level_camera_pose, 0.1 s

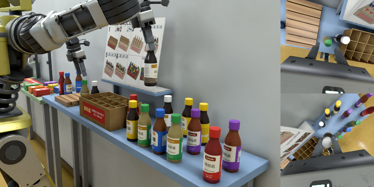R 38 48 935, 26 96 5, 19 0 -98, 29. L -301 203 1324, 20 97 16, 62 0 -79, 50. Base. Camera 390, 0 23 97, 100 0 0
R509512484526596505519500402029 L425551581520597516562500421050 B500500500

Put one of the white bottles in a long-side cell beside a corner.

R503511496526596506524500403001
